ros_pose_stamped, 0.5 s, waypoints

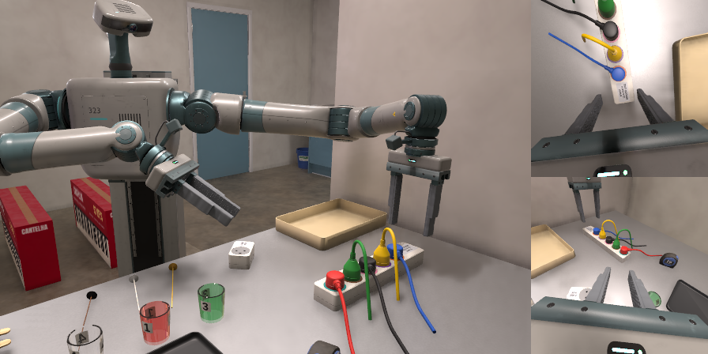R 502 357 160, 19 82 -55, 97 -23 0, 41. L 417 767 104, 3 -3 -100, -80 -60 -1, 80. Camera 1252 425 438, -97 1 -26, 1 100 0
right_pose: {position: {x: 0.5022, y: 0.3571, z: 0.1602}, orientation: {x: -0.690, y: -0.545, z: -0.373, w: 0.296}}
right_gripper: {position: 0.0407}
left_pose: {position: {x: 0.4170, y: 0.7668, z: 0.1038}, orientation: {x: 0.896, y: -0.444, z: 0.022, w: 0.008}}
left_gripper: {position: 0.0798}

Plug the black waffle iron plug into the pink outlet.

right_pose: {position: {x: 0.5024, y: 0.3572, z: 0.1600}, orientation: {x: -0.690, y: -0.545, z: -0.373, w: 0.296}}
left_pose: {position: {x: 0.4118, y: 0.7589, z: 0.0176}, orientation: {x: 0.901, y: -0.432, z: -0.021, w: -0.011}}
